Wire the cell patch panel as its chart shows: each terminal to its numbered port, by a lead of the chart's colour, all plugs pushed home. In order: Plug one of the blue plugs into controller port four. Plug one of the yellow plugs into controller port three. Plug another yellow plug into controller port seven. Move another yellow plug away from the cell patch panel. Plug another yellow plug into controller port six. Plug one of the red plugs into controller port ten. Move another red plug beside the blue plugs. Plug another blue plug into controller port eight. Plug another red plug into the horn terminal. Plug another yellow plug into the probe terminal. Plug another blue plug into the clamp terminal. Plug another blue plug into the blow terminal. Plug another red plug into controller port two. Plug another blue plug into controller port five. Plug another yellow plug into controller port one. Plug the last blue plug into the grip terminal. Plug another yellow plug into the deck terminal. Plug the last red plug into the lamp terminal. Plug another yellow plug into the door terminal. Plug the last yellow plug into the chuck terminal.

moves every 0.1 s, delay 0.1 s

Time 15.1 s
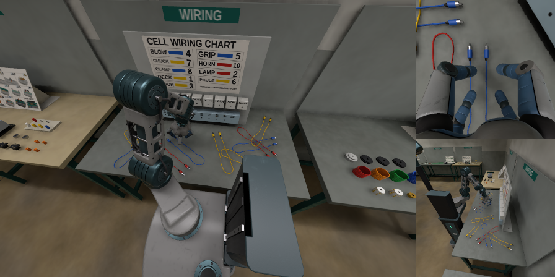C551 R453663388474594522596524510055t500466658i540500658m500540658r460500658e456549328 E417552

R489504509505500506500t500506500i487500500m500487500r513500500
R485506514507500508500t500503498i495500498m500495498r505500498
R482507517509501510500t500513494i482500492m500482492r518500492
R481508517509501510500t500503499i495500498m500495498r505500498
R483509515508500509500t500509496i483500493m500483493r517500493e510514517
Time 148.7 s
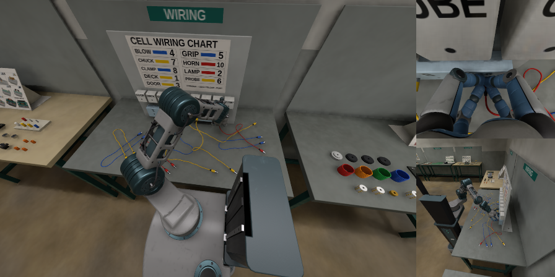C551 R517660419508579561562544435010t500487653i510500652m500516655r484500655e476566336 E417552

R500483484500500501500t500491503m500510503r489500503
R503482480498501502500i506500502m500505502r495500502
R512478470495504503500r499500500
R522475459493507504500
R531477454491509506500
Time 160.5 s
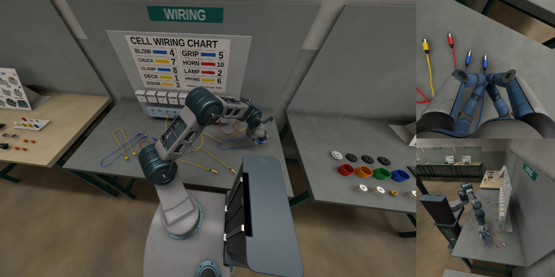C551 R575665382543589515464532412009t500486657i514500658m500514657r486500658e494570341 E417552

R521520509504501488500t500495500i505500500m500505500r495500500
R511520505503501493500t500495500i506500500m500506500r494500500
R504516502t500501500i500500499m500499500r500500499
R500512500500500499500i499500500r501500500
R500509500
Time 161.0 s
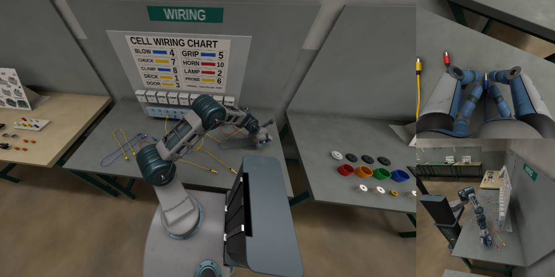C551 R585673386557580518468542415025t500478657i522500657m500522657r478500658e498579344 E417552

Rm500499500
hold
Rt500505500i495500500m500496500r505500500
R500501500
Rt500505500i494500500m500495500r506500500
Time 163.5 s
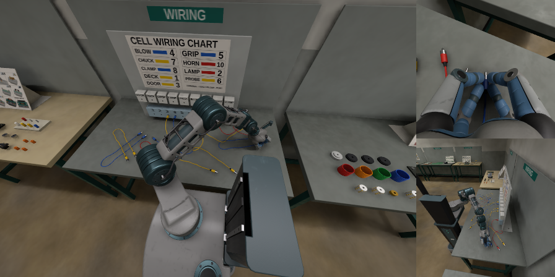C551 R585676386557580518468542415014t500485658i516500658m500518658r482500658e498580345 E417552

R500502500t500506497i491500496m500488495r511500495
Rt500511494i484500491m500481490r519500490
Rt500515492i479500487m500474485r526500485
Ri481500488m500475485
Rt500511494i482500489m500476486
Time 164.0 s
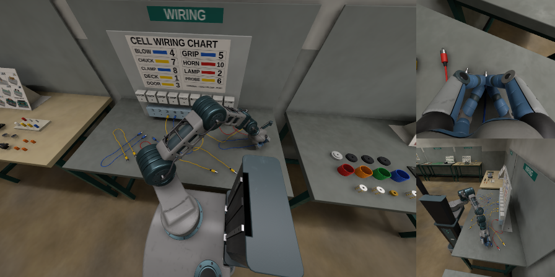C551 R585676386557580518468542415005t500491655i509500655m500515657r484500658e498580345 E417552

Rt500510494i484500490m500478487r522500487
Rm500479488r521500488
Rt500509495i485500491
Rt500511494i482500489m500477486r523500486
Rt500517489i473500481m500467478r532500478
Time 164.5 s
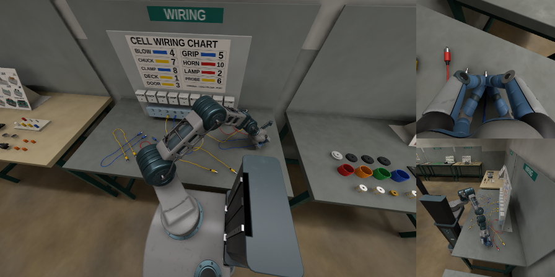C551 R585676386557580518468542415005t500491655i509500655m500515657r485500657e498580345 E417552

Rt500518488i472500480m500466477r534500477
Rt500518488i473500480m500467477r533500477
Rm500467476
hold
hold
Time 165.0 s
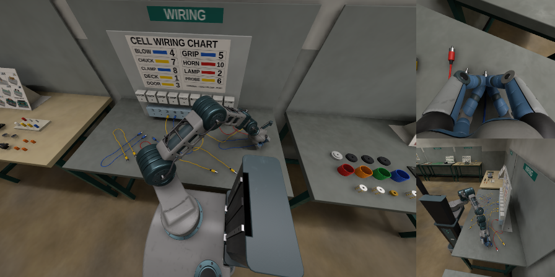C551 R585676386557580518468542415004t500491655i509500655m500514657r485500657e498580345 E417552

hold
hold
hold
hold
hold
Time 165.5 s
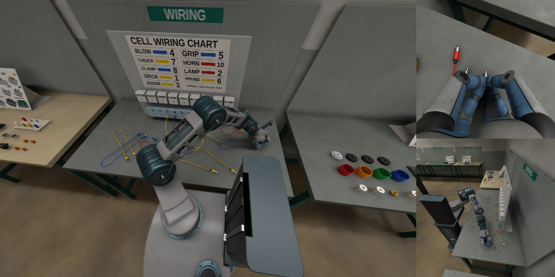C551 R585676386557580518468542415004t500491655i509500655m500514657r486500657e498580345 E417552

hold
hold
hold
hold
hold
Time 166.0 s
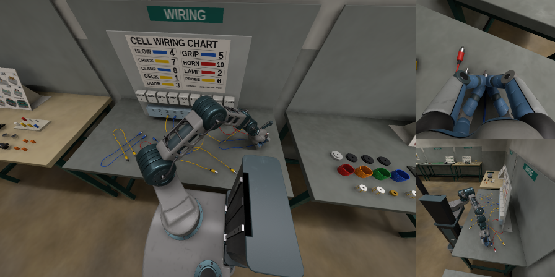C551 R585676386557580518468542415004t500491655i509500655m500514657r486500657e498580345 E417552

hold
hold
hold
hold
hold
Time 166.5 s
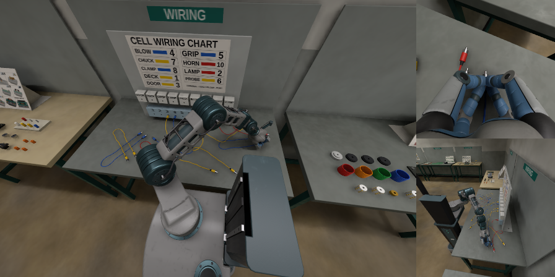C551 R585676386557580518468542415004t500491655i509500655m500514657r486500657e498580345 E417552

hold
hold
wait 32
R500496500
R500491500
R500482500
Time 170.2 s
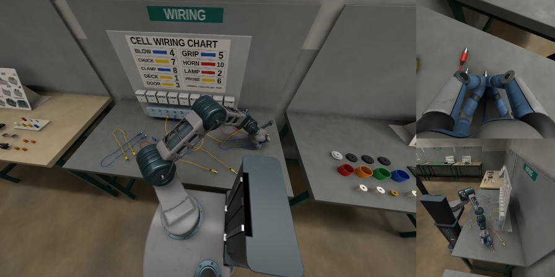C551 R585675386557580518468542415004t500491655i509500655m500514657r485500657e498580344 E417552

R498476500499499500500
R492467501499496501500
R482463501499493502500
R466464502498488503500
R453469504498484504500
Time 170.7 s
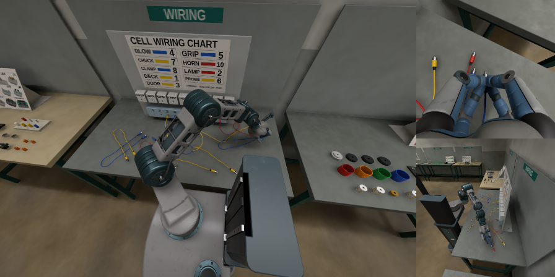C551 R579660387555581521474540412004t500491655i509500655m500514657r485500657e492572341 E417552

R445475506498482504500
R443480506498482503500
R441486507499481503500
R440489508500481503500
R440493509500481502500
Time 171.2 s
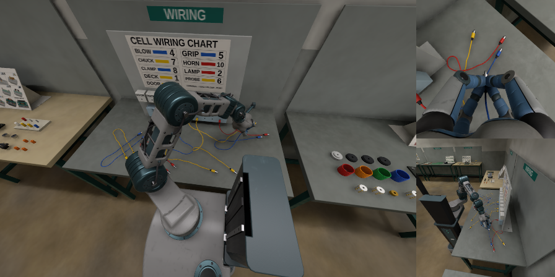C551 R550649390541584535502538407003t500491655i509500655m500514657r485500657e475559330 E417552

R440495510501480501500
R440498511501480501500
R440501512502480501500
R441505515503481500500
R442508517503481499500
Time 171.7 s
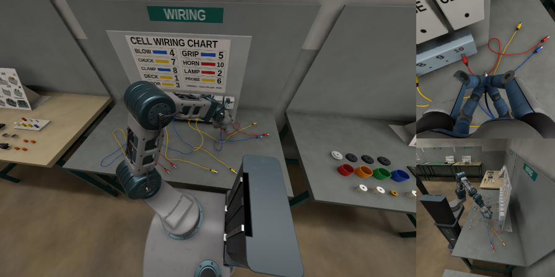C551 R518647397526583549534540415003t500491655i509500655m500514657r485500657e461554322 E417552

R444512520504481498500
R449517523504483498500
R459522525504486499500
R472524525503489499500e504516517
R486521521502493499500
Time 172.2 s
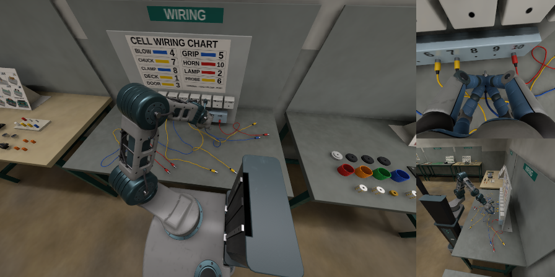C551 R493656409512579560558543431003t500491655i509500655m500514657r485500657e457555323 E417552

R495515515502497499500
R500508508501499500500
hold
R500500500
hold
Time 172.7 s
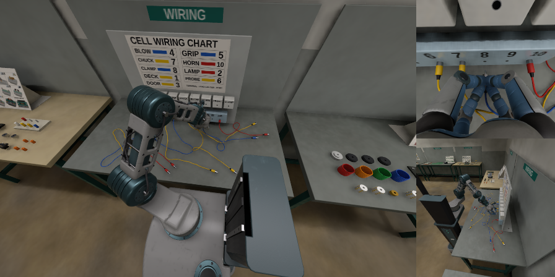C551 R490661414510578562561544434003t500491655i509500655m500514657r485500657e459560329 E417552

hold
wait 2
R501499505501500500500
R502498511
R502499512
R501499509
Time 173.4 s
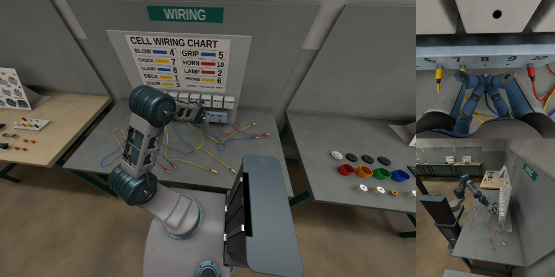C551 R491660417510578562561544435003t500491655i509500655m500514657r485500657e459561330 E417552

R500500506
R501499505
R501498505
R501496505
R501496506r533500476
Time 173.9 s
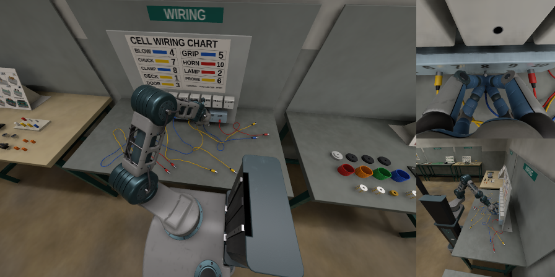C551 R491660420510578562561544435003t500491655i509500655m500514657r485500657e459562332 E417552

R501496508
R501497509
R501497509
R501498508
hold
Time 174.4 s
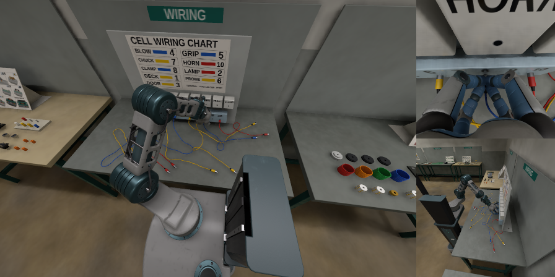C551 R491659422510579561561544434003t500491655i509500655m500514657r485500657e459562334 E417552

hold
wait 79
R500499501501500500500
R500499499500500500500r533500477
R500500498t500511493i481500487m500475484r525500484
Rt500498499i498500497m500492494r508500494
